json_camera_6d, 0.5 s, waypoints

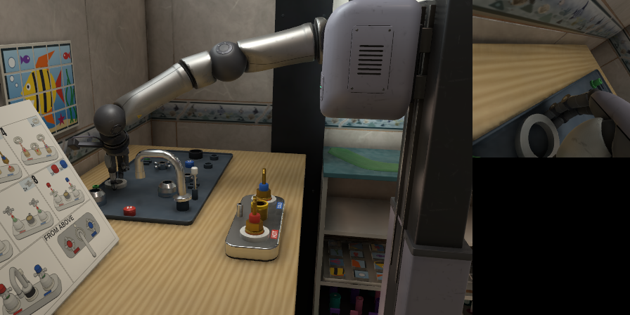R -301 59 1103, -1 96 29, -12 -29 95, 49, tips 13 8 105, 20 70 106, 5 70 105, -8 34 55. Base. Camera 396, 1 -96 -29
{"arm": {"position": [-0.301, 0.059, 1.103], "rotation": [-0.992, 0.029, -0.121, -0.124, -0.287, 0.950], "gripper": 0.049, "thumb": [0.013, 0.008, 0.105], "index": [0.020, 0.070, 0.106], "middle": [0.005, 0.070, 0.105], "ring": [-0.008, 0.034, 0.055]}, "base": [0.000, 0.000, 0.000]}

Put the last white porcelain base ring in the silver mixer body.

{"arm": {"position": [-0.301, 0.060, 1.103], "rotation": [-0.992, 0.029, -0.122, -0.125, -0.287, 0.950], "gripper": 0.032, "thumb": [0.014, 0.027, 0.102], "index": [0.020, 0.061, 0.105], "middle": [0.005, 0.059, 0.104], "ring": [-0.008, 0.034, 0.051]}, "base": [0.000, 0.000, 0.000]}
